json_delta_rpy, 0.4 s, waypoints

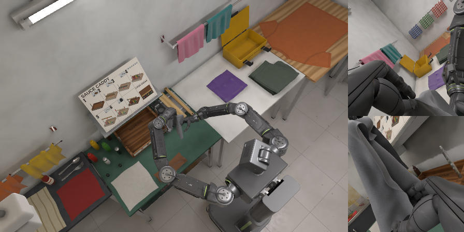R 602 67 218, -41 90 -14, 91 41 1, 35, tips 13 16 105, 17 63 105, 3 64 106, -10 64 102, -23 65 92. L 639 70 392, 12 -46 -88, -23 85 -47, 0, tips 12 -25 104, 18 -37 103, 3 -36 105, -11 -38 103, -23 -40 92. Base. Camera -64 469 1821, 43 -23 -87, -63 -77 -10

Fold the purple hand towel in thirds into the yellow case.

{"right": {"position": {"x": -1.0, "y": 2.2, "z": -0.4}, "thumb": {"thumb_x": 0.2, "thumb_y": -0.2, "thumb_z": 0.2}, "index": {"index_x": 0.0, "index_y": 0.1, "index_z": 0.0}, "middle": {"middle_x": 0.0, "middle_y": 0.6, "middle_z": 0.0}, "ring": {"ring_x": 0.0, "ring_y": -0.2, "ring_z": 0.0}, "little": {"little_x": 0.1, "little_y": 0.3, "little_z": 0.0}}, "left": {"position": {"x": 0.1, "y": 0.0, "z": 0.0}, "thumb": {"thumb_x": 2.1, "thumb_y": -14.4, "thumb_z": -4.1}, "index": {"index_x": -1.1, "index_y": 6.1, "index_z": -2.7}, "middle": {"middle_x": 0.6, "middle_y": 2.1, "middle_z": -1.8}, "ring": {"ring_x": 0.0, "ring_y": -0.8, "ring_z": -0.1}, "little": {"little_x": 0.5, "little_y": -0.2, "little_z": -0.1}}, "base": {"forward": 0.0, "left": -0.2, "turn_left": 0.0}}
